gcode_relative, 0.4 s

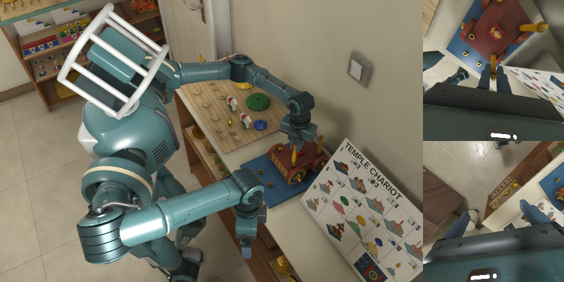R 392 -277 345, 0 0 -100, 0 100 0, 110. L 532 128 198, -1 1 -100, 89 -45 -1, 14. Base. Camera 432 -731 1238, -14 64 -76, 99 11 -9

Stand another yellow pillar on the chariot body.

T2 G91 G1 X2.0 Y-1.0 Z-0.2 A0.1 B-0.1 C0.1 S8.0
